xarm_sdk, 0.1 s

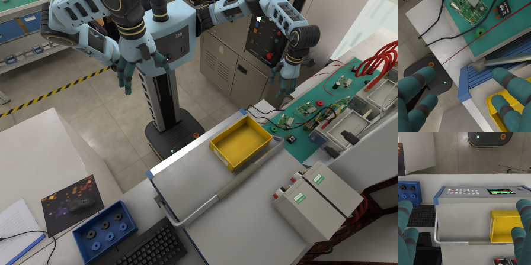R 399 -257 558, 0 0 -100, 0 100 0, 112, tips 19 -66 131, 19 66 131, -19 66 131, -19 -66 131. L 574 212 362, -1 -1 -100, 86 -52 0, 62, tips 19 38 131, 19 -41 131, -19 -41 131, -19 41 131. Camera 838 -410 976, -41 33 -85, 61 79 1
right.set_servo_cartesian([399.3, -256.7, 557.8, 179.9, -0.1, 179.9])
right.set_gripper_position(850)
right.move_thumb(18.6, -65.8, 131.2)
right.move_index(18.6, 65.7, 131.2)
right.move_middle(-18.6, 65.7, 131.2)
right.move_ring(-18.6, -65.7, 131.2)
left.set_servo_cartesian([574.4, 212.2, 362.1, -179.9, 0.5, 59.0])
left.set_gripper_position(475)
left.move_thumb(18.6, 37.8, 130.9)
left.move_index(18.6, -40.7, 131.5)
left.move_middle(-18.6, -40.7, 131.5)
left.move_ring(-18.6, 41.3, 131.2)

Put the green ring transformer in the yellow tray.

right.set_servo_cartesian([399.3, -256.7, 557.7, 179.9, 0.0, 179.9])
left.set_servo_cartesian([596.2, 239.3, 326.4, -180.2, -0.2, 71.5])
left.set_gripper_position(412)
left.move_thumb(18.6, 32.9, 130.9)
left.move_index(18.6, -37.3, 131.5)
left.move_middle(-18.6, -37.3, 131.5)
left.move_ring(-18.6, 36.3, 131.2)
